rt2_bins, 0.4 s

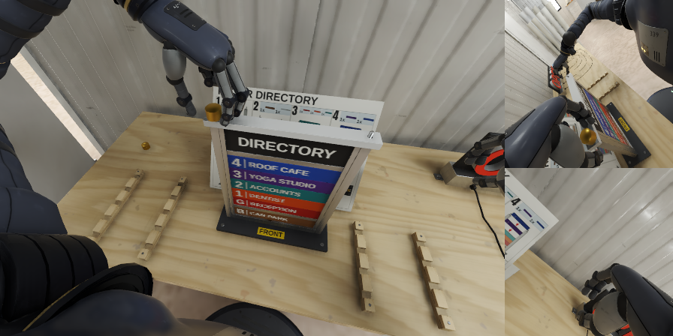R 526 -266 234, 41 -3 -91, 90 20 39, 24, tips 15 27 124, 24 66 125, 7 67 125, -10 40 67, -21 39 59. L 348 198 352, 0 -1 -100, -14 99 -1, 44, tips 14 -15 124, 23 -73 126, 6 -75 126, -9 -38 66, -21 -39 59. Base. Head 23 50. Camera 122 31 543, 59 25 -76, 39 -92 0

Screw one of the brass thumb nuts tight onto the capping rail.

0 128 128 128 128 128 128 191 128 128 128 128 128 128 128 128 128 128 128 128 128 128 128 128 128 128 128 128 128 160 129 121 128 128 129 128 128 129 128 127 127 128 128 128 128 128 128 128 128 128
